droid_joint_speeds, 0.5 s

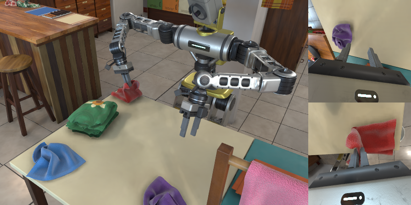R joints 71 97 -82 128 -77 69 28, 287 -312 926, 1 36 -93, -2 -93 -36, 7. L joints 95 46 -91 102 -108 80 -47, 535 200 1008, 42 3 -91, -88 26 -40, 52. Torso joints 413. Base. Camera 1223 538 1659, -67 -48 -56, -59 81 1

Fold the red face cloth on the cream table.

[-0.03, 0.06, -0.06, -0.13, 0.16, -0.07, -0.27, 0.96, 0.00, 0.00, 0.00, 0.00, 0.00, 0.00, 0.00, 0.52, 0.000, 0.000, 0.000, 0.000]
